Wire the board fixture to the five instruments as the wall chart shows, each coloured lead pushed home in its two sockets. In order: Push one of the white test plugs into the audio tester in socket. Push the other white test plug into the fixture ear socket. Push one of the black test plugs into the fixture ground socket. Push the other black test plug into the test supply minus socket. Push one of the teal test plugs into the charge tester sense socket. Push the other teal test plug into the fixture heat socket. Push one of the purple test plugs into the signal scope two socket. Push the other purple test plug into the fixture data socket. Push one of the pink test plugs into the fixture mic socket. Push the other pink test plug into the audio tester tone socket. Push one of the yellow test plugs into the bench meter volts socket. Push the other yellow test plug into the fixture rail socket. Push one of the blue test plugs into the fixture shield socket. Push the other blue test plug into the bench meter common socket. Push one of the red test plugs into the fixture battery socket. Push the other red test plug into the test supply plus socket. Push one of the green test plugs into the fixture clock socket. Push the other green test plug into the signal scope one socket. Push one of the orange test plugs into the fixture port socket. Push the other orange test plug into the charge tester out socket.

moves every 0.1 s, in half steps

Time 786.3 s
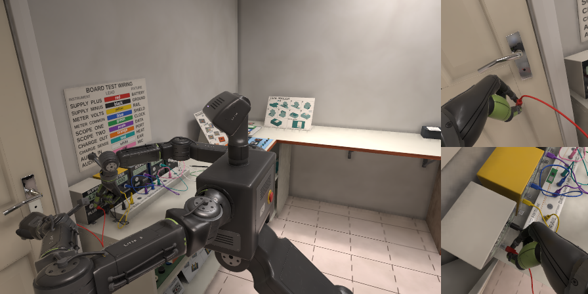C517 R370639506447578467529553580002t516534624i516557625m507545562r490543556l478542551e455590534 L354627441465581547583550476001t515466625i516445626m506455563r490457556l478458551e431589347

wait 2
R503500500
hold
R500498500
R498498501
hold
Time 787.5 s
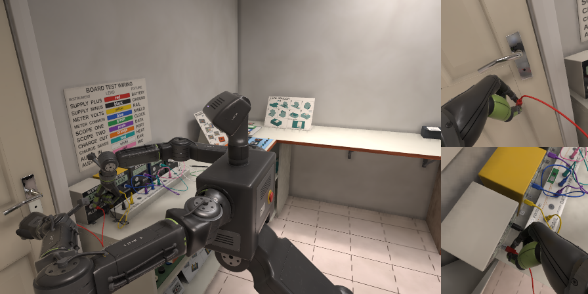C517 R368639506447578467529553580002t516534624i516557625m507545562r490543556l478542551e455590533 L354627441465581547583550476001t515466625i516445626m506455563r490457556l478458551e431589347

hold
R500498503
hold
R503498500t500508498
hold
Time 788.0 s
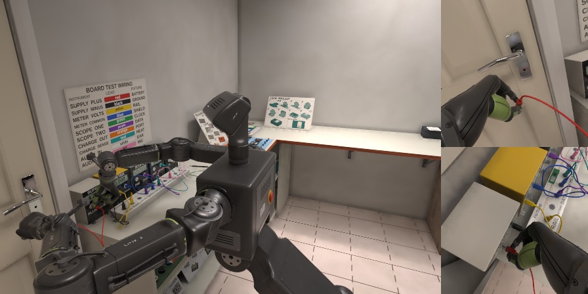C517 R368639506447578467529553580002t516534624i516557625m507545562r490543556l478542551e455591533 L354627441465581547583550476001t515466625i516445626m506455563r490457556l478458551e431589347

hold
hold
hold
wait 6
R506496501
R507498500
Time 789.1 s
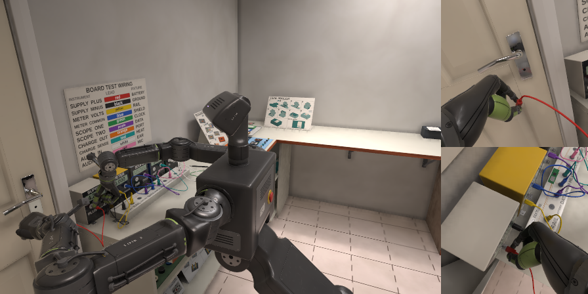C517 R368639506447578467529553580002t516534624i516557625m507545562r490543556l478542551e455591533 L354627441465581547583550476001t515466625i516445626m506455563r490457556l478458551e431589347

R507498500
hold
hold
hold
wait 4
R503494500
